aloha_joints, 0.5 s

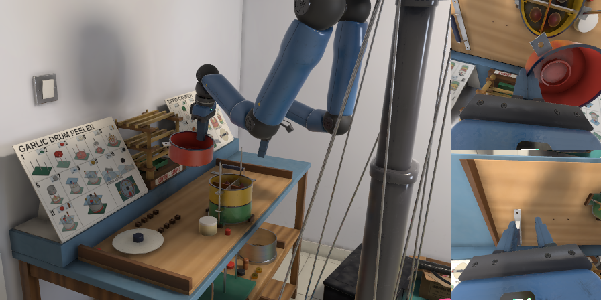R joints 30 -4 104 7 -92 -41, 405 -369 935, 17 4 -98, -20 98 0, 38. L joints -32 24 89 0 -104 34, 526 -64 1060, 14 -8 -99, -3 100 -9, 4. Torso joints 834. Base. Camera -168 1253 1480, 40 -87 -30, -91 -42 3
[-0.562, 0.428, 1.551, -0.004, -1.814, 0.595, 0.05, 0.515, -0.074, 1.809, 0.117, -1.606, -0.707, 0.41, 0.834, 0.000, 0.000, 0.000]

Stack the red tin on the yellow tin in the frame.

[-0.673, 0.450, 1.480, -0.020, -1.860, 1.306, 0.00, 0.514, -0.074, 1.810, 0.116, -1.605, -0.706, 0.41, 0.834, 0.000, 0.000, 0.000]
